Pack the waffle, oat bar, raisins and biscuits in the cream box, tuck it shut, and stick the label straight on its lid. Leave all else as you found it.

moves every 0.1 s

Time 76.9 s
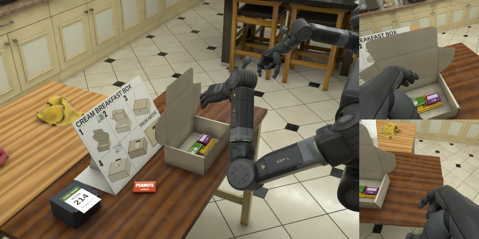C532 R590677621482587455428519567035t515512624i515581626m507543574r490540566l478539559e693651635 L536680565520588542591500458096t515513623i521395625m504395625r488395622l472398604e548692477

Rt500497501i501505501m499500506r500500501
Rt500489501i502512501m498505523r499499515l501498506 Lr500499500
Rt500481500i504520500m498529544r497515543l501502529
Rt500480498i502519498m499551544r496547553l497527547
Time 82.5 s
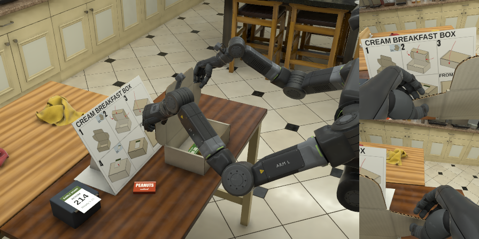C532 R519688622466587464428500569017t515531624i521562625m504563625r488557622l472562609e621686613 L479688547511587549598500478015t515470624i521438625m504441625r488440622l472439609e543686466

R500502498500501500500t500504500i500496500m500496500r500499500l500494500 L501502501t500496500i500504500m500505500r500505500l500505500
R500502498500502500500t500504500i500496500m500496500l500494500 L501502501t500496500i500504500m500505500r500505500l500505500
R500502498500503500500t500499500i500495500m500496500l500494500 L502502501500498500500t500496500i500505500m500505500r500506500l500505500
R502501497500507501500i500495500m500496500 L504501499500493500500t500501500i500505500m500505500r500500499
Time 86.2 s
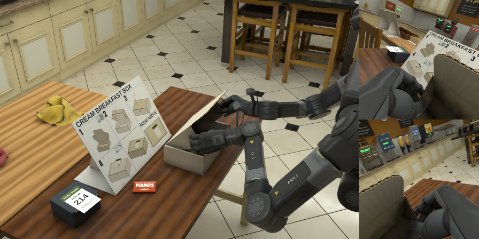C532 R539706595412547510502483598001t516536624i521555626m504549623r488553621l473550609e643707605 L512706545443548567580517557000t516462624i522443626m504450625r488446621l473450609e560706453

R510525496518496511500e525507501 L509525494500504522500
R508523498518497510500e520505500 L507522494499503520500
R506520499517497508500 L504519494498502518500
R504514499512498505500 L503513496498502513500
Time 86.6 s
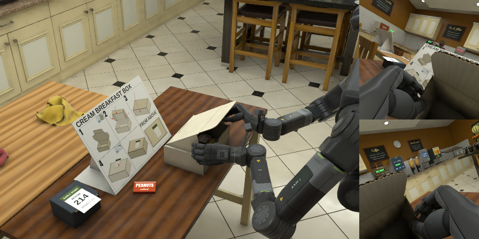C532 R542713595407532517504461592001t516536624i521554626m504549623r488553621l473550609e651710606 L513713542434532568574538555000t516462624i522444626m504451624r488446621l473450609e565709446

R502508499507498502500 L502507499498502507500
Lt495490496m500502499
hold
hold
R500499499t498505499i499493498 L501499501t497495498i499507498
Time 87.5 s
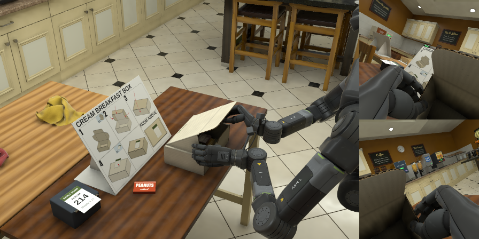C532 R542713595406530517503458591005t517534624i522558627m504550623r488554621l473551609e652710606 L514713542433531568574541554003t516464624i522441626m504450624r488445621l473450609e565709445

R502496499t499497500i500501499m500504500r500504500l500504500 L502496499t499503500i500499499m500497500r500496500l500496500
R505496497t499492500i500510499m500513501r500509500l500512500 L505495497t499508500i500493499m500487501r500491501l499488500
R510495495t499487500i500514498m500517501r500512500l500517500 L509494494t499513500i500486499m500487500r500487501l500481500
R518491491t499483500i499520498m500520501r500515501l500520500 L513493492t500511500i499486499m500483501l500485500
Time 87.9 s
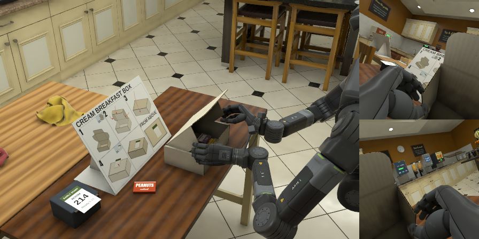C532 R544711594406530517503459591022t515527624i521566625m504562624r488563621l473562610e653710606 L516711541434531568574541553020t515472624i522434625m504439624r488436621l472438609e565709444

R525488489500500499500t500482500i499518499m500519501r500516501l500521500e513499504 L515493491t500506500i499494500r500493500l500490500
R526486491500500494500t500481500i500517501m500520501r500520501l499522499 L517492490r500497500l500495500
R521485497499499488500t500481500i500515501m500519501r500516501l500519498 L518491490500500501500e502499492
R513484507498497483500t500483500i500516501m500519500r500520499l500516496 L519487495497500503500
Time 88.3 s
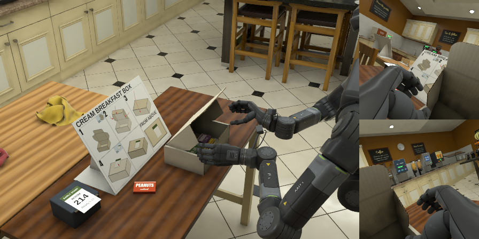C532 R553707591409537517500459591068t515504625i521588625m504586626r487585622l472589609e658709608 L522708537434531568574542553034t515478624i521428625m504429625r488429622l472427609e567709440

R506484515497496480500t500484498i500514500m500518500r500520499l500514494 L518482501493501505500i500501500
R499486521496495480500i500510499m500514499r500514499l500510495 L518480508490501506500
R494488522496493480500i500507499m500508500r500508500l500507496e493475525 L517479511489501507500
R489490522495491481500r500505500e491472526 L516479513489501507500
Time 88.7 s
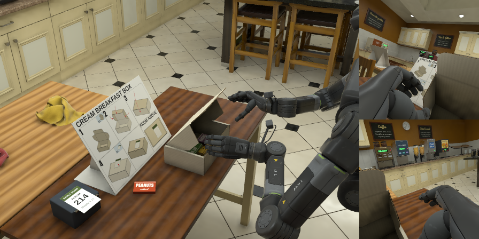C532 R554702597421561509484465592096t515489623i521602625m504605625r487603622l472603603e657702616 L529701539432533565571553547034t515478624i521429625m504429625r488429622l472427609e566710443

R485492523495490482500t500499500m500501500e490471524 L515478514490502508500
R481495521494489483500 L513478515490502508500
R478497521493487484500 L513479515490502507500
R477499518493485486500 L512479515490501507500e493496521
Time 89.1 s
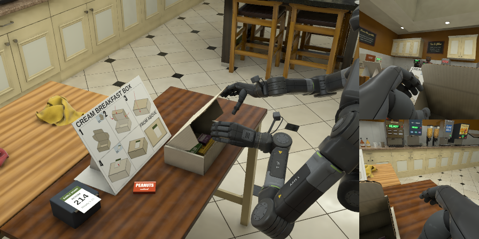C532 R548701605437577493463478590096t515488623i521606624m504606625r487607622l473602603e653691625 L534693544430536562566566537034t515478624i521429625m504429625r488429622l472427609e564710450

R477501517494484488500 L513479516490501507500
R476503514494483489500 L512478518489502507500
R476504512494482491500 L511479517489502507500
R476505510495481493500 L510479518490502507500
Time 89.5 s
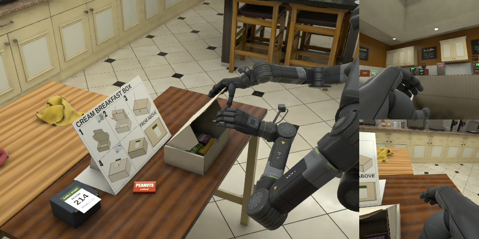C532 R539702611454585473441493580096t515488623i521606624m504606625r487607622l473603603e649683628 L539685551427538557560576525034t515478624i521429625m504429625r488429622l472427609e561708459

R477507509496480494500 L509480518490501507500
R478509506497479495500 L508480519490501507500e491491525
R478510504497479496500 L507481520489502507500
R479511502498479498500 L506481521490502508500
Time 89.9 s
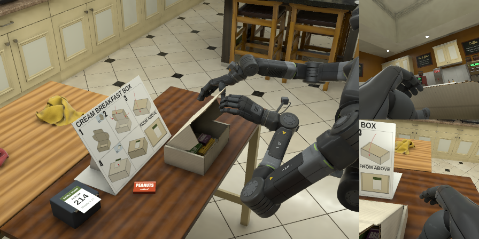C532 R531706613470586458421502561096t515488623i521606624m504606625r487607622l472603603e642679629 L542678559425539553552584513034t515478624i521429625m504429625r488429622l472427609e558705468

R480511500499479499500 L505482522490502507500
R482512498500479499500 L504482523490501507500
R484512496501479500500 L503483523489501507500e492485524
R486512495502479500500 L500485523489501507500
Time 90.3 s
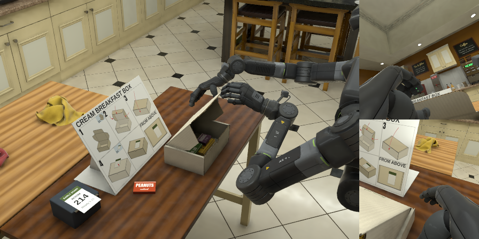C532 R524711613484585450407504536096t515488623i521606624m504606625r487607622l472603603e632678625 L543672568422539549544590499034t515478624i521429625m504429625r488429622l472427609e556701478

R487511495503479501500 L498487523490502507500
R488511494504479501500 L498488523491502507500
R489511493504480502500 L497490522491502506500
R492509493504483502500 L498492516493501505500
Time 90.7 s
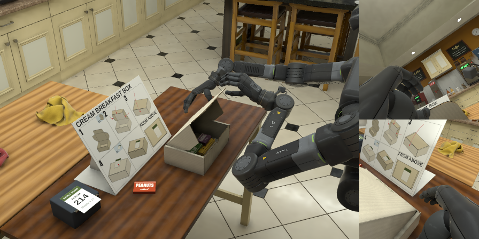C532 R519716611497587451400502509096t515488623i521606624m504606625r487607622l472603603e621677619 L542667578419538545536592486034t515478624i521429625m504429625r488429622l472427609e554695485

R495506495503487502500 L499495510496501503500
R498502497
R499500498 L500498500
L500498498500500500500
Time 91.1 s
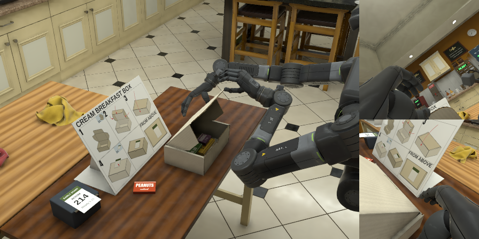C532 R518717610501588453400500497096t515488623i521606624m504606625r487607622l472603603e616676616 L542666581419538544533593482034t515478624i521429625m504429625r488429622l472427609e553694487

hold
hold
hold
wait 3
R502503497 L502509497t500495500i500504500m500504500r500505500l500505500e500502497
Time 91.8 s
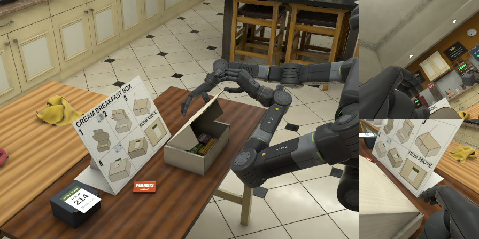C532 R518718610501588453400500497096t515488623i521606624m504606625r487607622l472603603e616676616 L541666581419538544533593482034t515478624i521429625m504429625r488429622l472427609e553693487

R503507496 L503518496e502506494
R504510495500499500500 L500521498501499502500m500504500r500505500l500505500e502507493
R504510495 L496516501502500504500t500496500i500504500m500504500r500505500l500505500
R504510496 L492513503503500505500t500496500m500504500r500505500l500505500
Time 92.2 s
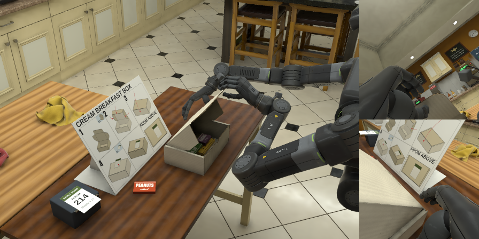C532 R519722609502588453400500496096t515488623i521606624m504606625r487607622l472603603e618678615 L541673581417534545530594484023t515472624i521434625m504434625r488435622l472434609e554695485

R504509496 L492512503503500505500i500504500m500504500r500505500l500505500
R505505497 L495509502504500507500t500496500i500504500m500505500r500505500l501505500
R505502497 L498505500505500509500t500496500i500504500m500504500r500505500l501505500
R505499497 L500502499505500510500t500496500i500504500m500505500r500505500l500505500
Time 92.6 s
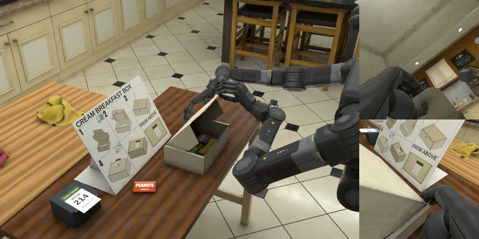C532 R521724608501588453400500496096t515488623i521606624m504606625r487607622l472603603e620680616 L539677582414523546520597489013t515468624i521439625m504440625r488442622l473440609e554697484

R504498496 L500501499506500510500t500496500i500504500m500505500r500505500l500505500
L500501499506500510500t500501500i500504500m500505500r500505500l500500499
L499502499506500511500t500501500i500504500m500505500r500505500l501499499
L498502499507500513500i500504500m500505500r500500499e498497503
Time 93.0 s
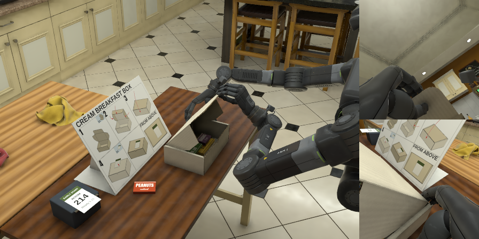C532 R522724607501588453400500497096t515488623i521606624m504606625r487607622l472603603e621681616 L539677582412507547506600496009t515468625i521443625m504446625r487445623l473440609e555697483

L499503499508500514500i500504500m500505500r500500499
L502506497509500515500t500494498i500502499m500501499r500503499l500499500
L505510496509500515500t501483495i500508497m500502498r500503499
L505512495508500515500t502473490i499513494m501505496r501505498
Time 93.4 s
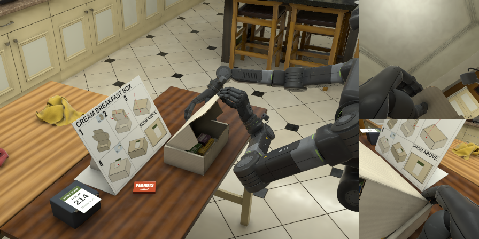C532 R521724607501588453400500497096t515488623i521607624m504606625r487607622l472603603e621681616 L540679581413484547486599507007t515466624i521443626m504446625r487444623l473438609e555697485

L505512495508500513500t503472489i499515493m501507496r501507497l500501500
Ri500498501 L505512496i499516493m501508496
L505513496501500501500
L504514497498500497500i499513495l500502500
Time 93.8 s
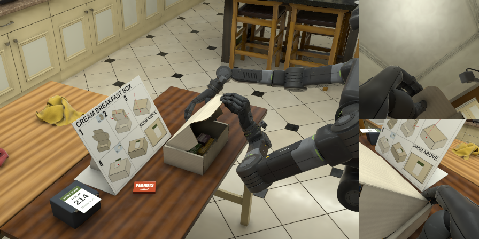C532 R521724607501588453400500497096t515488623i521608623m504606625r487607622l472603603e621681616 L542683580415475546478597511001t515463623i521446624m504447625r487445622l473438609e558699487

Ri501496501 L502515498497500495500t503477490m500508496r501507497
Ri501494501 L499516499496500492500
Ri501494502 L497517500495500488500t503479491m500509495l501504499e503504496
Ri501493502 L495517501493500486500
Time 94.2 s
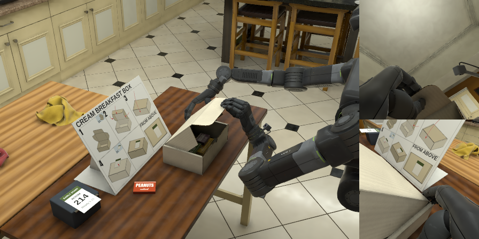C532 R521724608501588453400500497096t515488623i520609623m504606625r487607622l472603603e620681616 L543689580413488547489599506000t515458622i519446624m503446625r487445622l473440609e559701485

Ri501490503 L493518502492499485500t503483493i500513495m501511495l500501500
Ri502487504 L491516503492499486500
Ri502485504 L490513503493500486500
Ri502483505 L492508502496500490500t503479491r501503499
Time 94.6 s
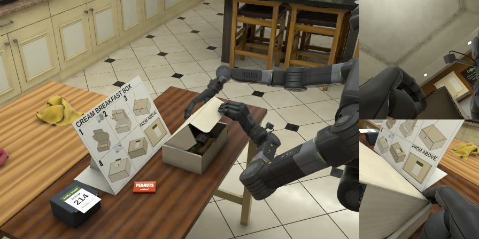C532 R521724608501588453400500498096t515488623i520607623m504606625r487607622l472603603e620680616 L541695581412507547506600496001t515463624i519448624m502446625r487449621l473440609e560702483

R502500497 L495506501t503477490i501510496m502508497r500502500
hold
Ri503484504
Lm501512495r501503499
hold
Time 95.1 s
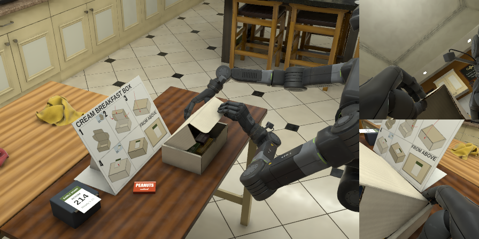C532 R521724608501588453400500498096t515488623i520606624m504606625r487607622l472603603e620680616 L541695581412507547506600497001t515463624i521448624m503446625r487448622l473440609e560703483

L496504502498501497500
Ri503485504
hold
Lt502481492i499508496m502509496r500502499
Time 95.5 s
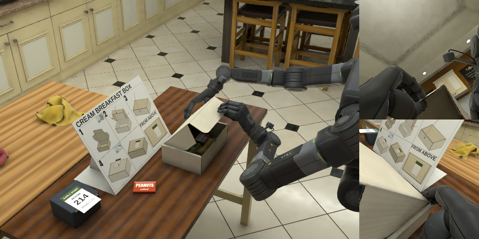C532 R521724608501588453400500498096t515488623i520607624m504606625r487607622l472603603e620680616 L541695581412507547506600496001t515463623i521448624m503446625r488448621l473440609e560703483

R502500497 L496506501497500493500t501493498i500503499m501504499r500501500
R502499498 L496508502495500490500t500501500i500499500m500499500r500499500
R501499498i503485504 L498510502494501487500m499499500r500499500l500498500
R501498498i503485504 L498511501493501486500t500499499i500499500m499499500r500498500l500497500
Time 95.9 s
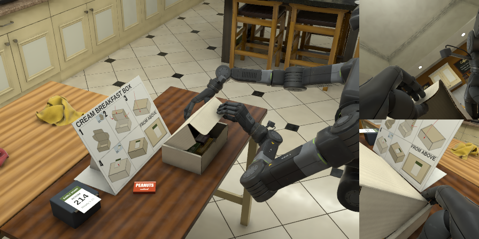C532 R521724608501588453400500498096t515488623i522605624m504606625r487607622l472603603e620680616 L540697581413518546516598491012t515470625i521444625m503441625r487445622l473440609e561703482

R501497498500499500500 L499510500493501486500t500498499i500499500m500500499r500498499l500497500
R501496498 L500510500493500486500t500499498i500497499m500497499r500495500l500495500
R500493498502498500500 L499510500493500486500t500504499i501490499m500491499r501491499l500490500e499500498
R499488498504497500500 L499509500492500486500t500504499i501489499m501491499r500486500
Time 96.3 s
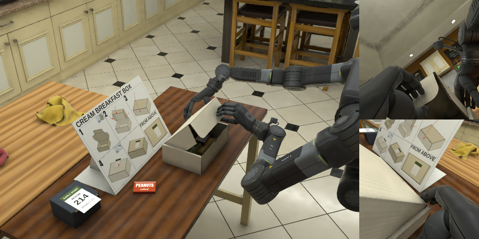C532 R520722609502589455400500497096t515488623i522599626m504606625r487607622l472603603e619679616 L540702581418536544532593483025t515474624i521435625m502433625r488439621l473432609e561705480

R501484496506496500500i501491502 L499507500492501487500t500505499i501490499m501492499r500491500
R504484493507496501500 L500506499493501487500t500501500i500492500m502495500r500494500
R508483490508495501500e509493510 L499506500493500487500m502498500r500498500
R512481489508495501500i501494501e512492512 L498505500493500487500i500498501
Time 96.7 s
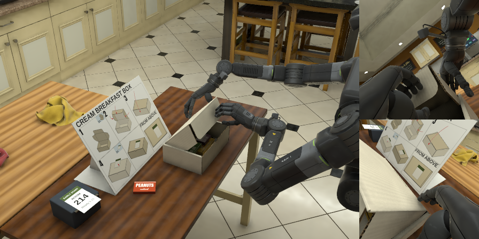C532 R522716607503593464400500492096t515488623i522597627m504606625r487607622l472603603e621677619 L541705581426553541547585475035t515476624i521425624m504427624r488431621l473428609e561705480

R514481488508495500500i500495501e512492512 L498504500493500487500i500501501m500502500
R514482488507495500500i500496500 L498503499493500487500i500503501m500503501
R514483487507495500500 L499501499492500487500i500504501m499503501
R515482487507496501500i500496501 L500500499492500487500i500503501
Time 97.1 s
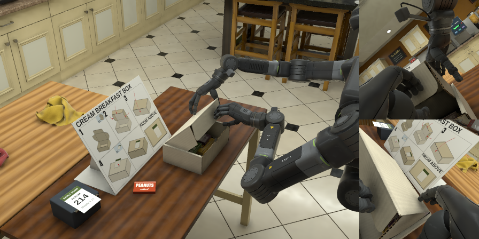C532 R527710604504596473401500487096t515488623i522598626m504606625r487607622l472603603e625674623 L541706581436568535560573467031t515476624i521429625m504430625r488430621l473428609e561704481

R515482487508496501500i500494502 L501499499493500487500i500502501
R515482488508495501500i499493502 L501499499493500488500
R515483487507495501500i500495501 L500499499494500489500e497495507
R516485488507496500500i500497500 L500501498494500490500
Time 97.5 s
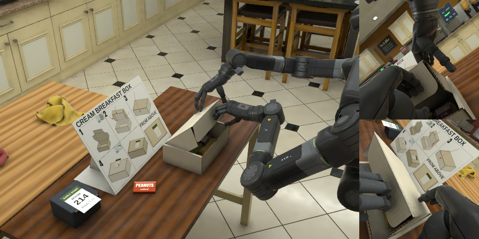C532 R533703600502599483402499482096t515488623i520597627m504606625r487607622l472603603e629672626 L542707581447579529570561462029t515476624i521431626m504432625r488430621l473428609e561703483

R513493489505497500500i501498500 L502505498496500493500
R509500493i501499500 L503508497
R507506494i501497501 L504510497i500500499m501497501
R506507495 L503510497
